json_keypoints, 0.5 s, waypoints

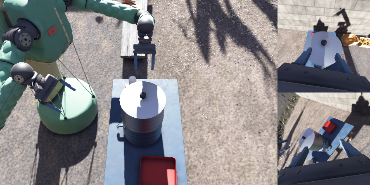R 596 -536 1188, 75 13 -65, -19 -90 -40, 101. L 823 -177 1132, 27 -71 -66, -96 -26 -11, 75. Base. Camera 1163 -1044 2144, -24 56 -80, 92 39 0
{"right": {"points": [506.7, -551.7, 1266.5, 607.5, -481.3, 1212.4, 584.8, -589.9, 1164.0]}, "left": {"points": [790.9, -92.7, 1210.7, 777.0, -189.7, 1126.6, 868.6, -165.2, 1137.3]}, "base": [0.0, 0.0, 0.000]}

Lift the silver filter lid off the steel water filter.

{"right": {"points": [536.2, -520.2, 1240.5, 639.8, -479.7, 1165.1, 575.2, -573.1, 1123.3]}, "left": {"points": [809.5, -169.8, 1214.0, 799.6, -254.9, 1117.5, 887.1, -217.3, 1122.4]}, "base": [0.0, 0.1, 0.000]}
